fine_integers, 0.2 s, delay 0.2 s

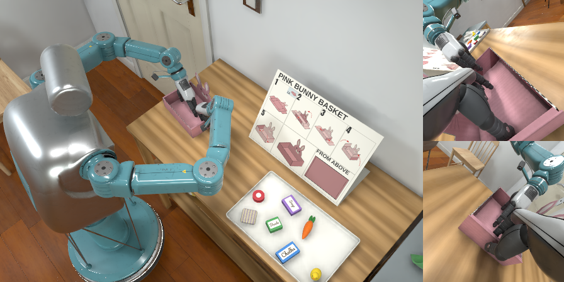R 550 -112 35, 1 0 -100, 1 100 0, 0, tips 16 39 122, 17 54 123, 7 45 63. L 552 17 14, 1 -1 -100, 1 100 -1, 63, tips 16 8 122, 15 -98 126, 7 -44 75. Base. Camera 109 -930 1268, 27 49 -83, 80 -59 -8
55014,-11215,3486,107,31352,-18,0,1596,3894,12242,1722,5383,12335,665,4477,6302,55200,1694,1386,108,31361,-208,6349,1591,770,12232,1549,-9777,12575,651,-4382,7461,0,0,0

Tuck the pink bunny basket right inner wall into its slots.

55064,-10957,1829,83,31386,-29,0,1662,4835,11929,1779,4593,12001,660,4492,6330,55115,2018,185,67,31439,172,6061,1794,802,12265,1655,-9207,12695,647,-4399,7484,-4,8,1
